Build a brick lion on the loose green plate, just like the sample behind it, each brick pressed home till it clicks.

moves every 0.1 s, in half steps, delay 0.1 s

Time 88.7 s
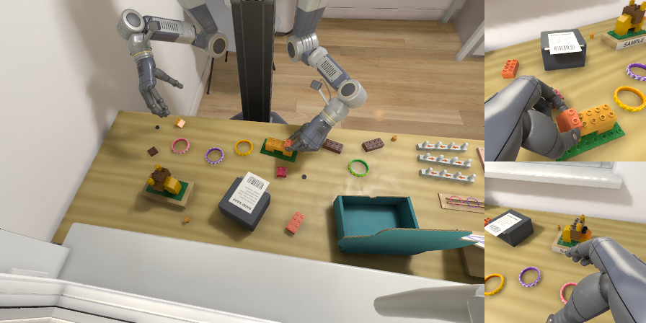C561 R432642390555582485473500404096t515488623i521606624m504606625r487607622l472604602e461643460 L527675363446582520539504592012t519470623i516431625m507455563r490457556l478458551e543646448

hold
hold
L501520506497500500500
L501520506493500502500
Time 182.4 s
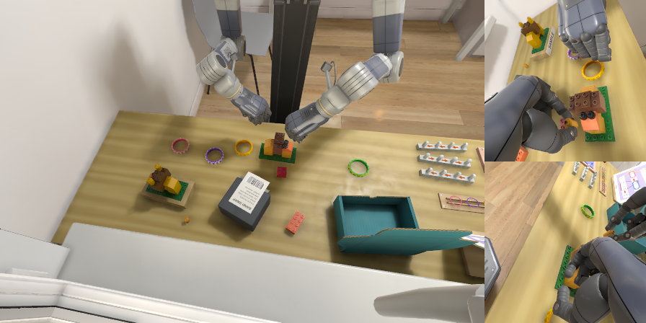C561 R498665383501600503595500470004t517533606i518561608m506543574r490540566l479539560e480646454 L524657358500600506599499515002t515465625i516441626m507455563r490458556l478458551e600637402

L474520497
L493516499t503481493r500499500
L500506500499500502500
hold
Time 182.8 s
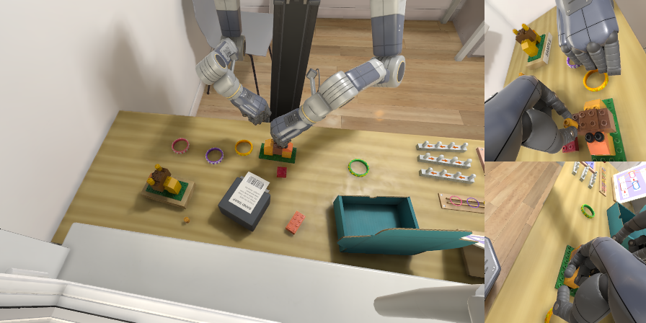C561 R498665383501600503595500470004t517533606i518561608m506543574r490540566l479539560e480646454 L518660357500600506599500513002t515465625i516441626m507455563r490457556l478458551e599637401

hold
hold
hold
L503498500
hold
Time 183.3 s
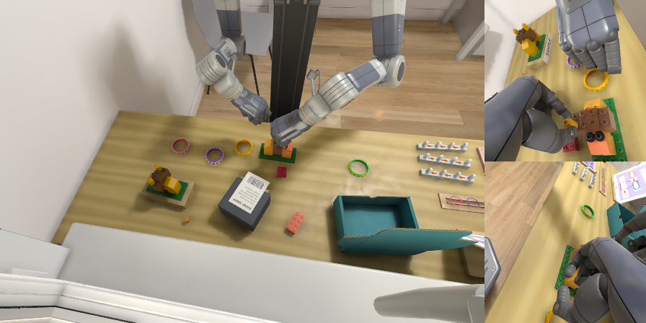C561 R498665383501600503595500470004t517533606i518561608m506543574r490540566l479539560e480646454 L518660357499600505599500513002t516465624i516441626m507455563r490457556l478458551e599637401

hold
hold
L497508500498500503500
L496516499498500506500
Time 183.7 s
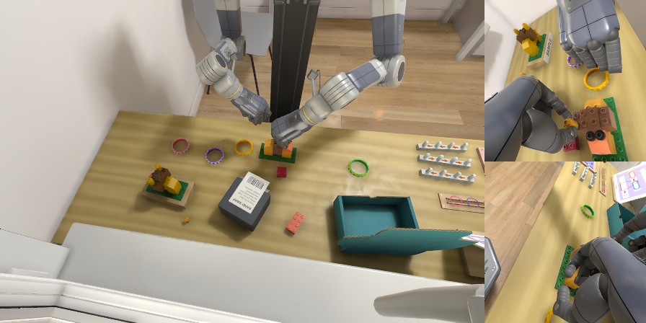C561 R498665383501600503595500470004t517533606i518561608m506543574r490540566l479539560e480646454 L518661357499600505599501513002t516465624i516441626m507455563r490457556l478458551e599638402

L498514503
hold
L500502503
hold
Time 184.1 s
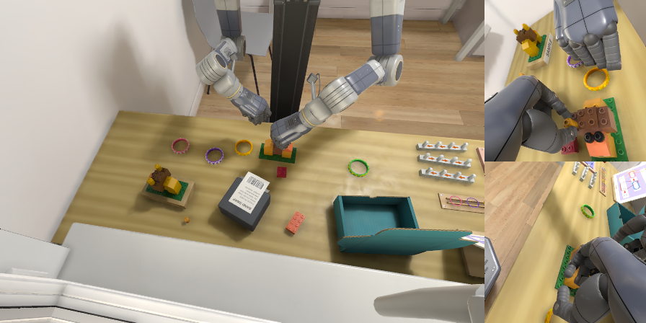C561 R498665383501600503595500470004t517533606i518561608m506543574r490540566l479539560e480646454 L518663357497600505599503513002t516465624i516441626m507455563r490457556l478458551e599639404

hold
L500500503
hold
hold
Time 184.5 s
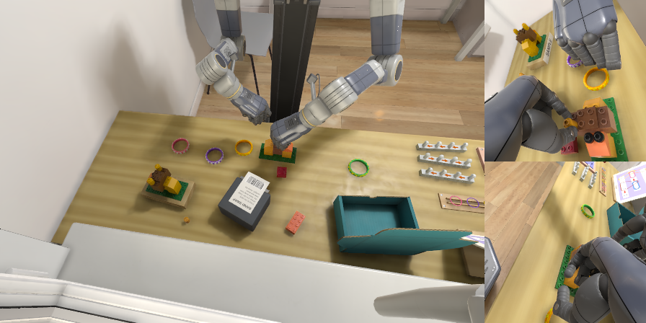C561 R498665383501600503595500470004t517533606i518561608m506543574r490540566l479539560e480646454 L518663357497600505599503513002t516465624i516441626m507455563r490457556l478458551e598639404

L502496501
L500494500
L499494502503500500500
L500498503506500499500
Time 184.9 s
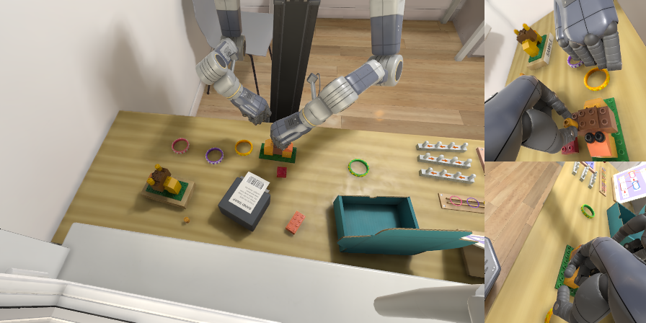C561 R498665383501600503595500470004t517533606i518561608m506543574r490540566l479539560e480646454 L517662357497600506599502513002t516465624i516441626m507455563r490457556l478458551e598638403

L500502503
L499504502t504481493
L500504503
hold
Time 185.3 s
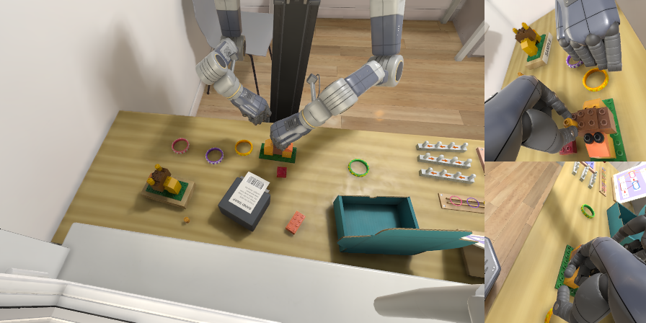C561 R498665383501600503595500470004t517533606i518561608m506543574r490540566l479539560e480646454 L517663357497600507599502514002t516465624i516441626m507455563r490457556l478458551e598638403

hold
hold
L503500502502500501500
L506500502504500501500t502482494
L503500502
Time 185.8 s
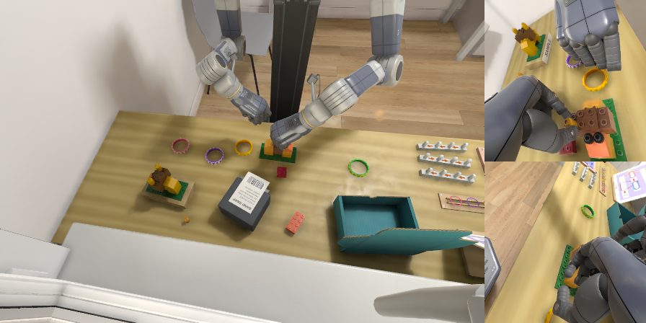C561 R498665383501600503595500470004t517533606i518561608m506543574r490540566l479539560e480646454 L518663357496600508599502513002t517465624i516441626m507455563r490457556l478458551e599638403

L500500503
L496500502
L494500501
L498500499
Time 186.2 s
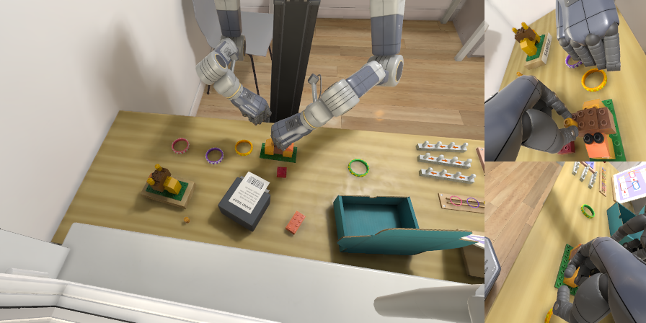C561 R498665383501600503595500470004t517533606i518561608m506543574r490540566l479539560e480646454 L518663357497600509599502514002t517465625i516441626m507455563r490457556l478458551e598638403

L501500498
L504500498
L506500499
L505500504
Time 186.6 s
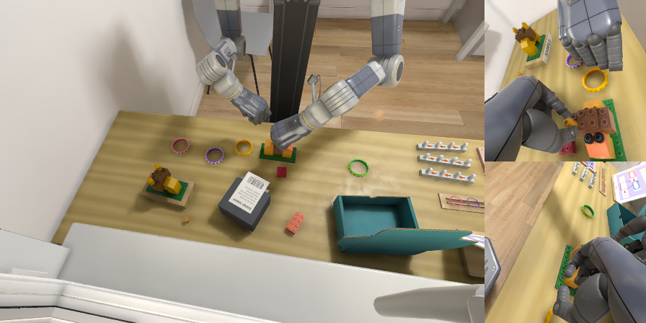C561 R498665383501600503595500470004t517533606i518561608m506543574r490540566l479539560e480646454 L518663357497600509599502514002t517465625i516441626m507455563r490457556l478458551e599638402

hold
L499500504
L498500503
hold
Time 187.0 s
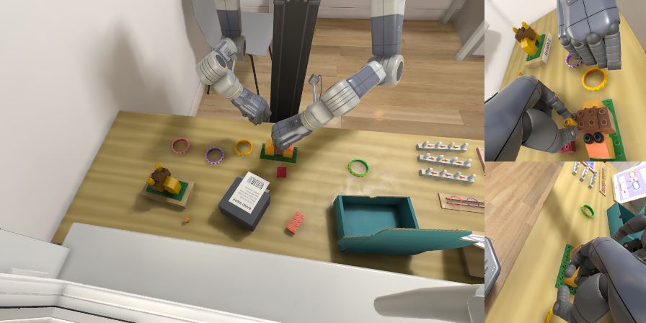C561 R498665383501600503595500470004t517533606i518561608m506543574r490540566l479539560e480646454 L518663357497600509599502514002t517465625i516441626m507455563r490457556l478458551e598638403

L499500502
hold
Lt501482494
hold
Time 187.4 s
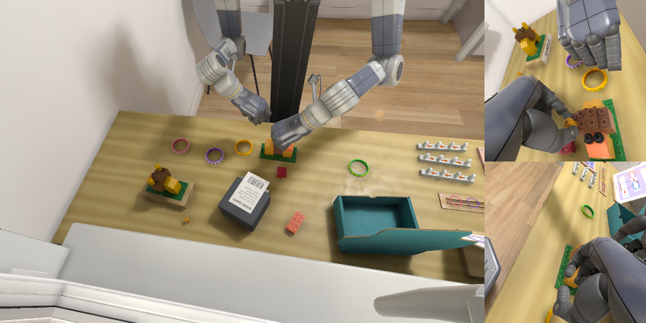C561 R498665383501600503595500470004t517533606i518561608m506543574r490540566l479539560e480646454 L518663357497600509599502514002t517465625i516441626m507455563r490457556l478458551e598638403

L502494501
L502490501
L502490501499500502500
L502494501497500500500
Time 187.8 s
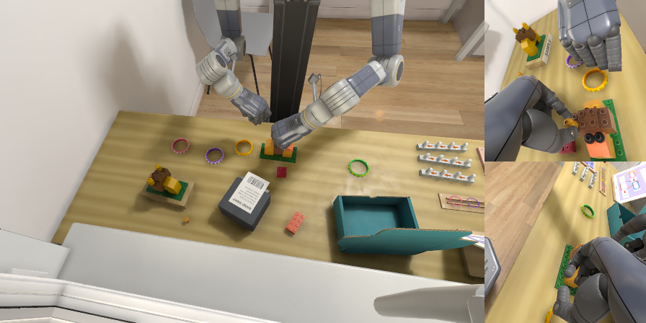C561 R498665383501600503595500470004t517533606i518561608m506543574r490540566l479539560e480646454 L518662357497600509599502514003t516466625i516441626m507455563r490457556l478458551e599638402

L500498503497500500500
hold
hold
hold
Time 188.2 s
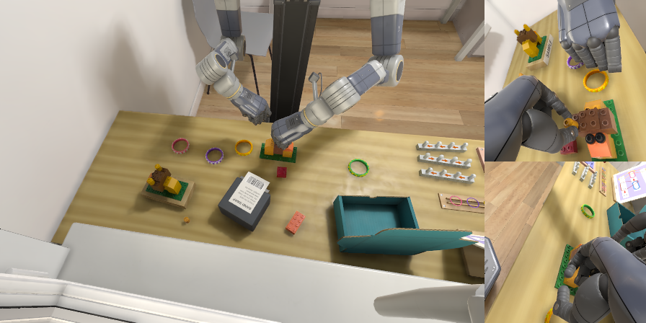C561 R498665383501600503595500470004t517533606i518561608m506543574r490540566l479539560e480646454 L518661357496600508599503513003t516466625i516441626m507455563r490457556l478458551e599638403

L500504500496500499500
L500506500491500498500
L502504504
L501504506
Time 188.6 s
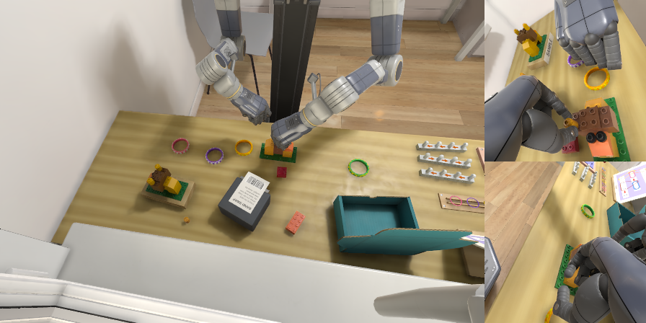C561 R498665383501600503595500470004t517533606i518561608m506543574r490540566l479539560e480646454 L518662357497600504599502513003t516466625i516441626m507455563r490457556l478458551e598639404

hold
L500502503
hold
hold
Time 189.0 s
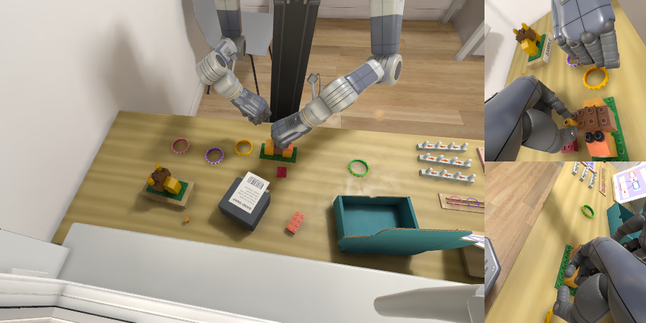C561 R498665383501600503595500470004t517533606i518561608m506543574r490540566l479539560e480646454 L518663357497600504599502513002t516465625i516441626m507455563r490457556l478458551e598639405

L502504501
L502508501
L500508503498500499500
hold
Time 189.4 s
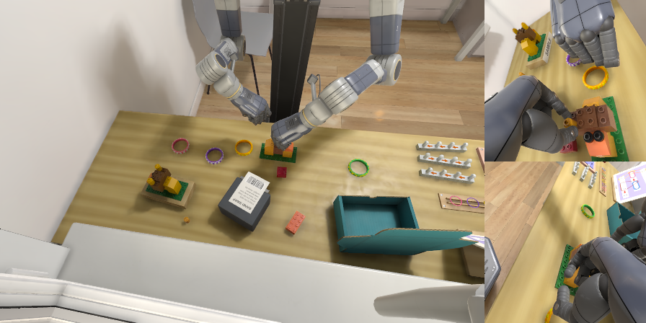C561 R498665383501600503595500470004t517533606i518561608m506543574r490540566l479539560e480646454 L518664357497600504599502513002t516465625i516441626m507455563r490457556l478458551e598639405

hold
L502506501e505498497
L502508501
L502508501
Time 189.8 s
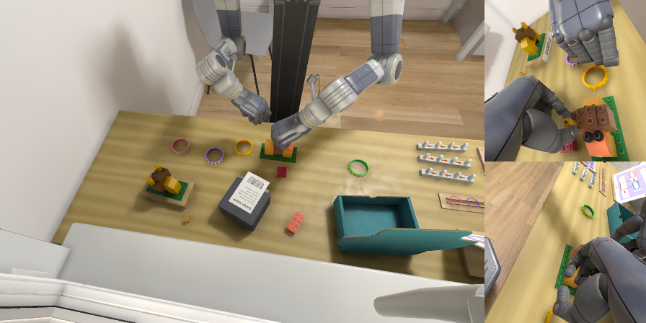C561 R498665383501600503595500470004t517533606i518561608m506543574r490540566l479539560e479646454 L518664357497600503599502513002t516465625i516441626m507455563r490457556l478458551e599639405

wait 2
L502506501t500482494i503519493
L502504501t500486496i502514495
L500502503t500495499i500505499
Lt500501500i500499500
Lt500502500i500498500
Lt500503500i500497500
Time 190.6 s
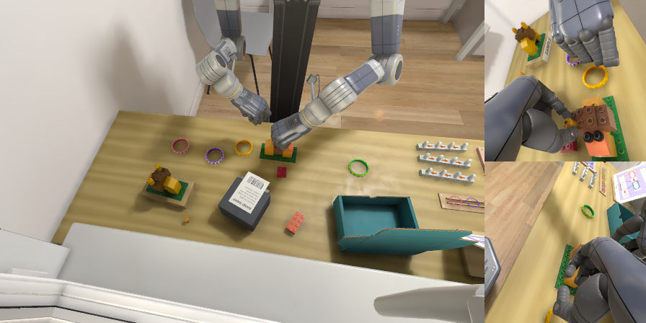C561 R498665383501600503595500470004t517533606i518561608m506543574r490540566l479539560e479646454 L518664357497600503599502513005t516467625i516439626m507455563r490457556l478458551e599639405

Lt500504500i499496500
L502500501t500504500i500496500m500501505r500502503l500502504
Li499496499m500501504r500503504l500501503
Lt499501499m500501507r500502506l501502505
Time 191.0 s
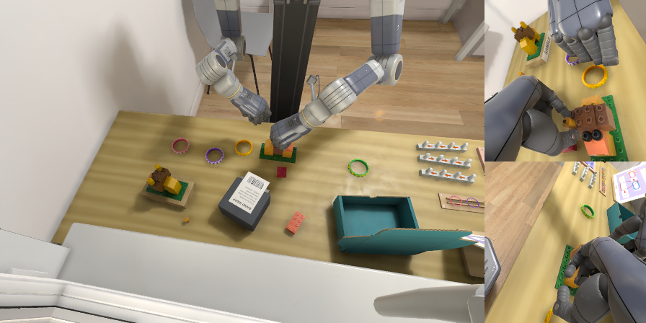C561 R498665383501600503595500470004t517533606i518561608m506543574r490540566l479539560e479646454 L518665357497600503599502513011t516471625i516435626m507456565r490458558l478459553e599639405

Li499499500l500500503
L500496503t499500500i500501501m500499504l500500503
L504476501i500501500m499499503r500500502l500500502
L510452497r500500502
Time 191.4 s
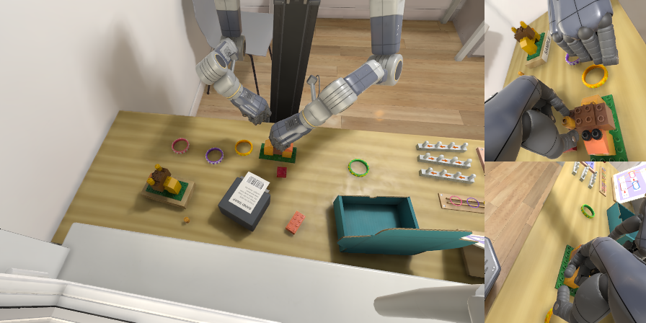C561 R498665383501600503595500470004t517533606i518561608m506543574r490540566l479539560e479646454 L518664357498600503599502513012t515472624i515434626m507456571r490460563l478460557e599639404

L525434497i500501500m500500502r500500502l501500501
L542422495r500500502l501500501
L555418492m500500501
L557420492m500500501l500501501
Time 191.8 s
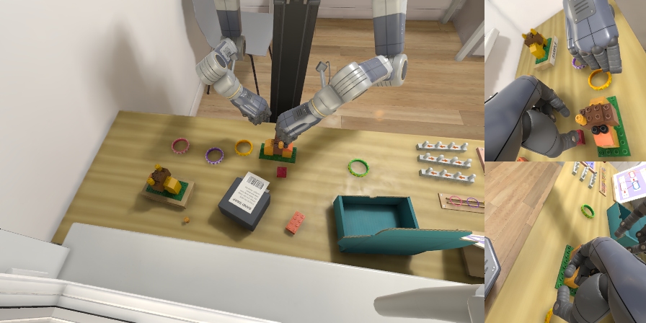C561 R498665383501600503595500470004t517533606i518561608m506543574r490540566l479539560e479646454 L525649356497600503599502513012t515472625i515434626m506456573r490460565l479460559e603635399

L559422493
L556428493e530470468
L543444493
L529460495
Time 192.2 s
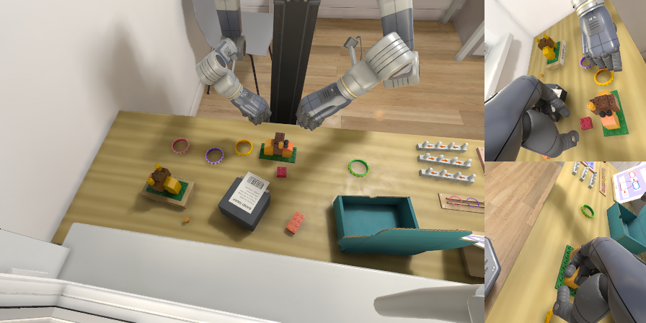C561 R498665383501600503595500470004t517533606i518561608m506543574r490540566l479539560e479646454 L538633354497600503599502513011t515472625i515435626m506456574r490460566l479461559e608630393

L516480500
L503494502
L499498502
hold
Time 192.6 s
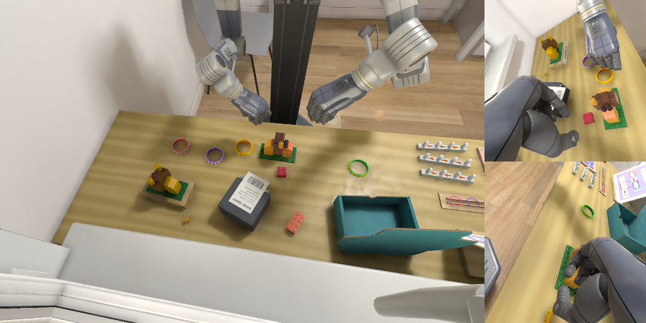C561 R498665383501600503595500470004t517533606i518561608m506543574r490540566l479539560e479646454 L541629353497600503599502513011t515472625i515435626m506456574r490460566l479461559e609628392

hold
Rt500497505i499505506
Rt500485514i497518515
Rt501468518i496534516
Rt499464511i499533508
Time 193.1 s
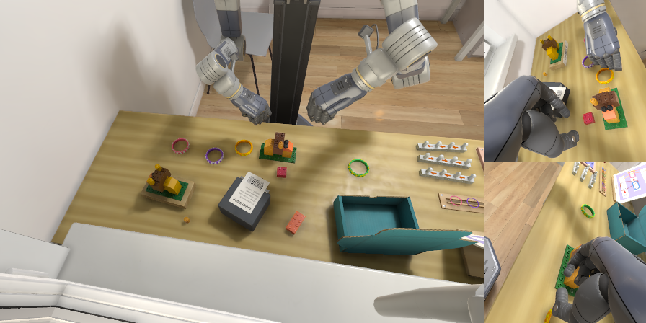C561 R498665383501600503595500470021t518523617i515574621m506543574r490540566l479539560e479646454 L541629353498600503599502513011t515472625i515435626m506456574r490460566l479461559e609628392

Rt498471502i501524499
Rt497485498i501511498
hold
hold
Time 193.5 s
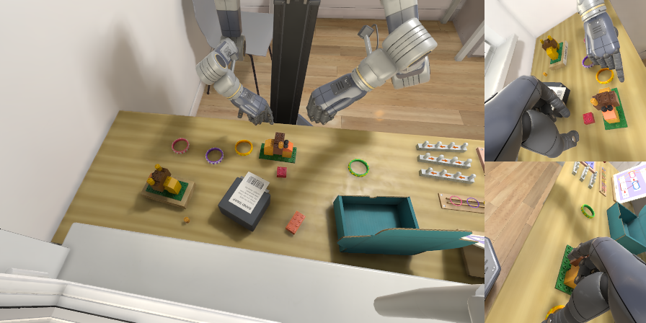C561 R498665383501600503595500470070t516489623i515605624m506543574r490540566l479539560e479646454 L540629353498600503599502513011t515472625i515435626m506456574r490460566l479461559e609628392

R487500484500502500500t500504501i500490502
R475502467500506500500t500511502i500488502
R463502453500516500500t500513501i500488501
R456504445500528500500t500512500i500489500
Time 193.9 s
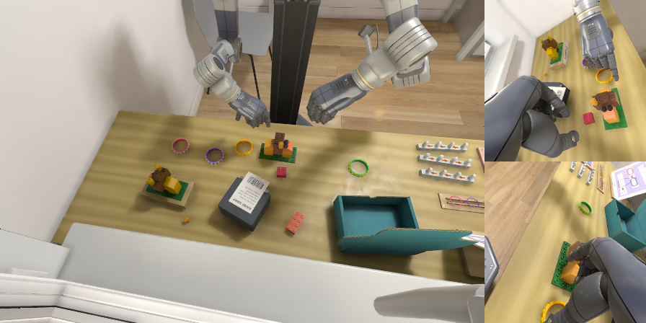C561 R495665378501600503594500467059t515496625i515595626m506543574r490540566l479539560e472646450 L541629353497600503599502513011t515472625i515435626m506456574r490460566l479461559e609628392

R458502444498534499500t500510500i500489500
R461502449498536499500t500511500i500489500
R463502450500536500500t500512500i500489500
R461502449500536500500t500510500i500489500
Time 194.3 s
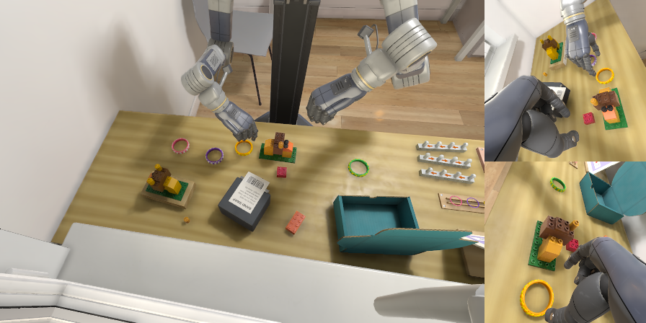C561 R485666366503600503583500444037t515510625i515581626m506543574r490540566l479539560e466645445 L540629353498600503599502513011t515472625i515435626m506456574r490460566l479461559e609628392

R461502449500536500500t500509500
R461502449500536500500t500509500i500494500
R461502449499536502500t500502499i500494499
R461502449499536502500t501516496i502479494m500500498r500500498l500500498
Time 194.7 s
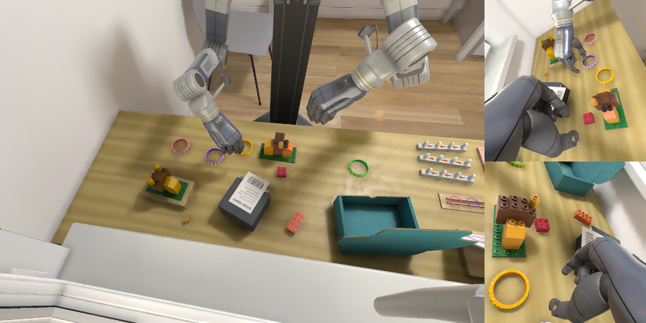C561 R477667354504600503564500423021t515522625i515571626m506543574r490540566l479539560e462643441 L540629353498600503599502513011t515472625i515435626m506456574r490460566l479461559e609629392

R463502450500534500500t500502499i500497499m500500501r499500500l501500500
R463502450498534499500t501515497i502488497m500500499r500500499l500500499
R461502449497536500500t500495502i499510503m500500501r500500501l500500501
R463502450499536502500e479488475
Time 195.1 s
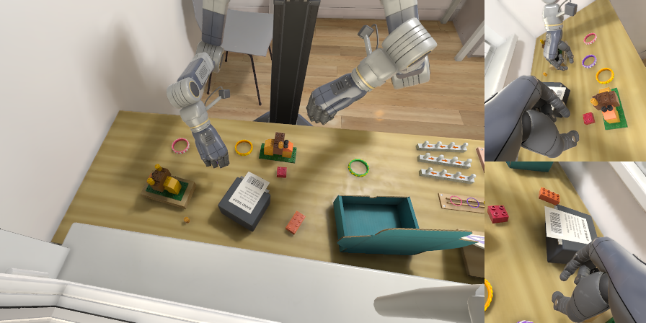C561 R468667342505600502542500409003t516532622i517558623m506543573r490540565l479539559e458641436 L540629353498600503599502513011t515472625i515435626m506456574r490460566l479461559e609629392

R462502452500536500500
R463502450500536500500
R461500449499536502500
R461500449499536502500
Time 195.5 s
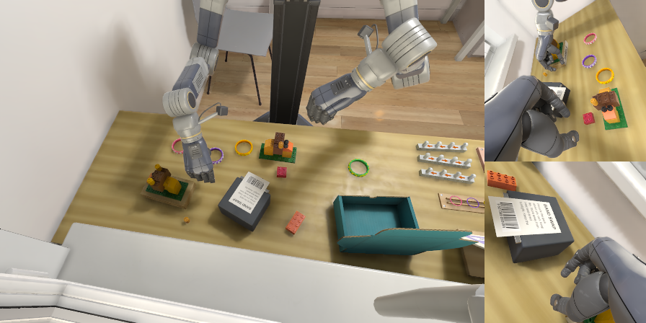C561 R460668331505600501515501401016t515525624i515568625m506543574r490540566l478539560e454638429 L540629353498600503599502513011t515472625i515435626m506456574r490460566l479461559e609629392

R463502450499536502500
R463502450498536499500
R463502450498534499500
R461500449499534502500
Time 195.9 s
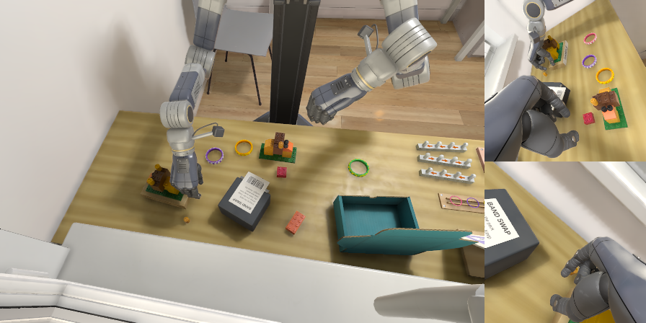C561 R451669319506600500488501401016t515524625i515568626m506543574r490540566l478539560e453634420 L540629353498600503599502513011t515472625i515435626m506456574r490460566l479461559e609629392

R461500446499534502500
R459502445499530502500
R465502454500520500500
R473500466500510500500
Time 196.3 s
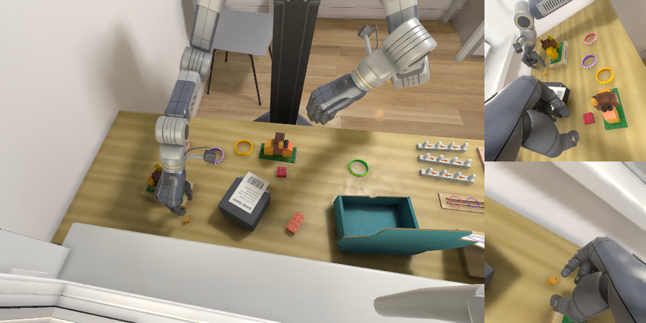C561 R443670307505600499465501406016t515524625i515568626m506543574r490540566l478539560e452627409 L540629353498600503599502513011t515472625i515435626m506456574r490460566l479461559e609629392

R485498483
hold
hold
hold
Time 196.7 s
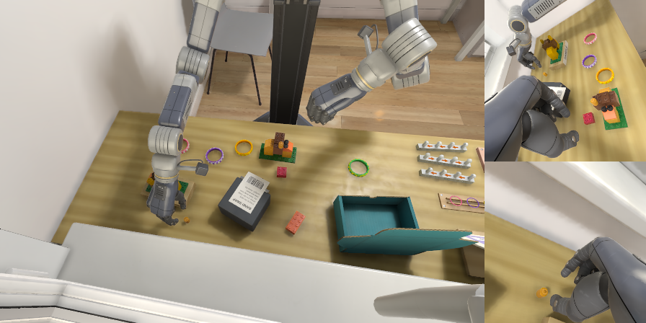C561 R440670303505600499463501407016t515524625i515568626m506543574r490540566l478539560e451625407 L540629353498600503599502513011t515472625i515435626m506456574r490460566l479461559e609629392

hold
hold
R502500501
hold
hold
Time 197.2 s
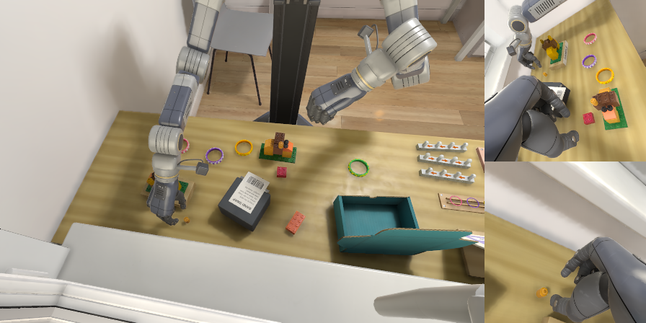C561 R440670303505600499463501407016t515524625i515568626m506543574r490540566l478539560e451625407 L540629353498600503599502513011t515472625i515435626m506456574r490460566l479461559e609629392

hold
R503518502
R506540502497500500500
R506552502
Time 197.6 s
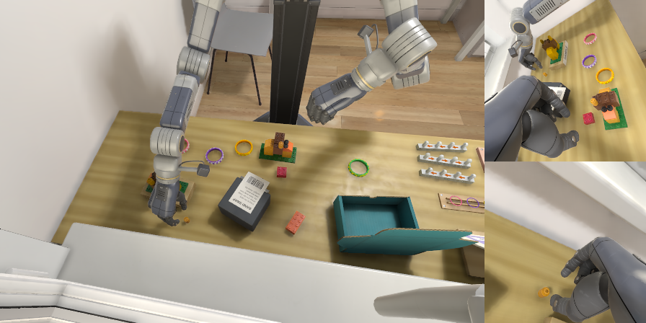C561 R441674303505600498463500407016t515524625i515568626m506543574r490540566l478539560e452626407 L540629353498600503599502513011t515472625i515435626m506456574r490460566l479461559e609629392

R503550502
R503540502
R503530502
R502514501
